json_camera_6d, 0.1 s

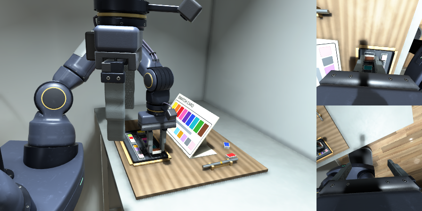R -52 12 338, -4 95 31, 1 31 -95, 110. L -7 135 741, -4 95 31, -94 7 -34, 29. Base. Camera 406, 4 -95 -31
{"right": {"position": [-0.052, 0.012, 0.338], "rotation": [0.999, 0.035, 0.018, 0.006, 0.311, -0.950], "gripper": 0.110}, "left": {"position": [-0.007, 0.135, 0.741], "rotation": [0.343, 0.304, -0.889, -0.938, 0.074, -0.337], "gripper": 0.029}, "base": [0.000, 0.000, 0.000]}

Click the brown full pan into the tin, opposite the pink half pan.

{"right": {"position": [-0.052, 0.012, 0.338], "rotation": [0.999, 0.034, 0.018, 0.006, 0.310, -0.951], "gripper": 0.110}, "left": {"position": [-0.006, 0.141, 0.742], "rotation": [0.343, 0.312, -0.886, -0.938, 0.071, -0.338], "gripper": 0.001}, "base": [0.000, 0.000, 0.000]}
